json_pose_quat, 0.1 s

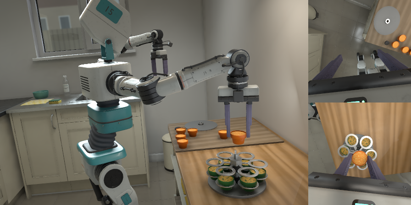R 280 -693 1044, 0 1 -100, 73 -69 -1, 53. L 428 103 1166, 0 0 -100, 0 -100 0, 128. Base. Camera -367 -1338 1373, 44 87 -22, 88 -47 -8
{"right": {"position": [0.280, -0.693, 1.044], "rotation": [0.005, -0.919, -0.395, -0.005], "gripper": 0.053}, "left": {"position": [0.428, 0.103, 1.166], "rotation": [0.000, 1.000, 0.000, 0.001], "gripper": 0.128}, "base": [0.000, 0.000, 0.000]}

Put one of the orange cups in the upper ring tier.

{"right": {"position": [0.261, -0.737, 1.036], "rotation": [0.001, -0.919, -0.395, -0.001], "gripper": 0.050}}
